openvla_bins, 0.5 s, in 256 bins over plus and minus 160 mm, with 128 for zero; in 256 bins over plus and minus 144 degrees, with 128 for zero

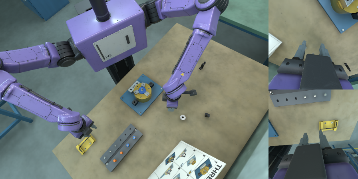R -221 207 796, 15 41 90, -60 76 -25, 40. L 192 77 821, 15 41 90, 14 -91 39, 49. Base. Camera 898, -15 -41 -90

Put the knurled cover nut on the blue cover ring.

128 128 128 128 128 128 108 173 168 139 124 116 102 134 128 128 128
